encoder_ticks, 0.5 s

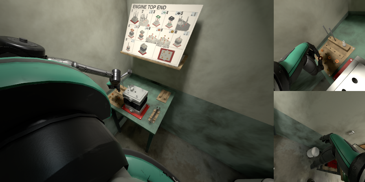R joints 18 73 28 112 78 -103 14, 378 -440 493, 0 0 -100, 100 0 0, 96, tips 15 -12 123, 21 106 124, 4 106 125, -13 107 122, -28 104 102. L joints 30 96 -63 116 43 -70 122, 328 516 139, 4 -5 -100, -17 -99 4, 5, tips 18 -32 107, 19 -59 108, 6 -44 65, -10 -42 58, -21 -41 52. Torso joints 406. Base. Head 43 45. Camera 64 55 641, 51 48 -71, 68 -73 -1
2248,2877,2370,3327,2932,878,2207,96,15,-12,123,21,106,124,4,106,125,-13,107,122,-28,104,102,2395,3135,1334,3363,2536,1250,3439,5,18,-32,107,19,-59,108,6,-44,65,-10,-42,58,-21,-41,52,406,0,0,2048,2537,2559

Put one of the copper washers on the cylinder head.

2248,2878,2370,3327,2932,879,2207,96,15,-12,123,21,106,124,4,106,125,-13,107,122,-28,104,102,2461,3109,1416,3492,2654,1031,3594,0,18,-34,105,19,-55,106,6,-44,65,-10,-42,57,-21,-41,52,406,0,0,2048,2538,2559
